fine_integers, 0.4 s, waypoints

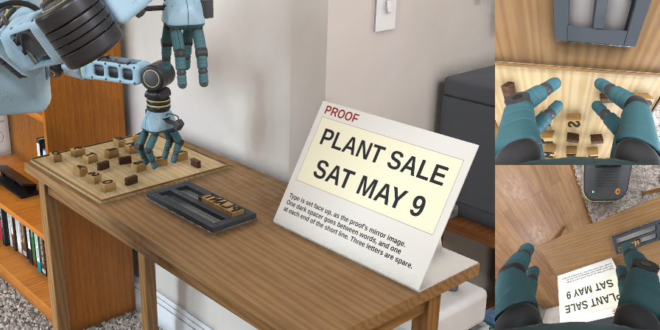R 343 -279 425, 0 0 -100, 0 100 0, 112, tips 19 -66 131, 19 66 131, -19 66 131, -19 -66 131. L 398 273 71, -1 4 -100, -90 -43 -1, 44, tips 18 30 131, 19 -30 132, -19 -29 131, -19 29 131. Base. Camera 47 -1586 736, 28 90 -34, 95 -30 0
34310,-27903,42542,-17,-31387,-14,11170,1857,-6588,13114,1857,6575,13119,-1857,6574,13120,-1857,-6573,13120,39767,27308,7105,-26352,16575,467,4357,1831,3003,13109,1857,-2974,13161,-1857,-2947,13088,-1857,2928,13094,0,0,0

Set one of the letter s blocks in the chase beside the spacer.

34312,-27919,42541,-17,-31389,35,11170,1857,-6583,13116,1857,6567,13122,-1857,6567,13122,-1857,-6567,13123,35246,38321,5780,-26718,15881,878,4398,1831,2973,13115,1857,-2987,13166,-1857,-2960,13084,-1857,2936,13087,1,-2,0
